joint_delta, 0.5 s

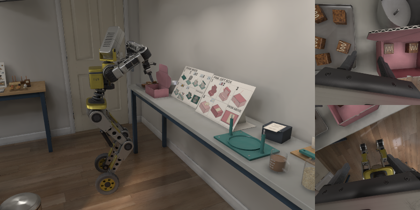R joints 121 7 -75 107 -55 97 -74, 240 37 256, 0 0 -100, 0 -100 0, 110. L joints 85 56 -74 116 77 -90 53, 461 216 109, 33 -3 -94, -9 -100 0, 63. Torso joints 327. Base. Camera -87 -2154 632, 23 92 -31, 97 -25 -1

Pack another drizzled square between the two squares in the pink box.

R499500499501499499500500 L447620504429526594252500 B500500500
